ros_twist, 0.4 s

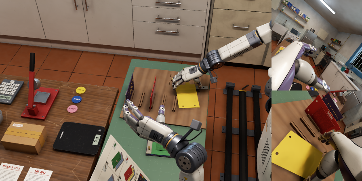R 426 -513 64, 10 -14 -98, 97 25 6, 96, tips 15 -18 120, 21 111 121, 4 112 122, -12 113 119, -28 110 99. L 532 29 487, 38 -92 -11, -88 -33 -34, 96, tips 15 12 123, 21 -106 124, 4 -106 125, -13 -107 122, -28 -104 102. Base. Camera 378 761 1304, 17 -69 -71, -98 -20 -4

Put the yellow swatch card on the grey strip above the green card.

right_twist: {linear: {x: 0.001, y: -0.006, z: -0.056}, angular: {x: 0.00, y: 0.00, z: 0.00}}
right_gripper: {position: 0.096}
right_thumb: {thumb_x: 0.000, thumb_y: 0.000, thumb_z: 0.000}
right_index: {index_x: 0.000, index_y: 0.000, index_z: 0.000}
right_middle: {middle_x: 0.000, middle_y: 0.000, middle_z: 0.000}
right_ring: {ring_x: 0.000, ring_y: 0.000, ring_z: 0.000}
right_little: {little_x: 0.000, little_y: 0.000, little_z: 0.000}
left_twist: {linear: {x: 0.000, y: 0.000, z: 0.000}, angular: {x: 0.00, y: 0.00, z: 0.00}}
left_gripper: {position: 0.096}
left_thumb: {thumb_x: 0.000, thumb_y: 0.000, thumb_z: 0.000}
left_index: {index_x: 0.000, index_y: 0.000, index_z: 0.000}
left_middle: {middle_x: 0.000, middle_y: 0.000, middle_z: 0.000}
left_ring: {ring_x: 0.000, ring_y: 0.000, ring_z: 0.000}
left_little: {little_x: 0.000, little_y: 0.000, little_z: 0.000}
cmd_vel: {linear: {x: 0.000, y: 0.000}, angular: {z: 0.000}}
